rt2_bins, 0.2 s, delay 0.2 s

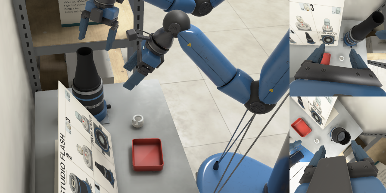R 669 13 319, 21 21 -96, 94 -31 14, 86. L 546 134 284, 57 6 -82, 11 -99 0, 80. Camera 446 1050 1029, 4 -74 -67, -100 -8 3

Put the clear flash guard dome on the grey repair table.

0 138 132 122 127 139 130 22 128 128 128 128 128 128 38
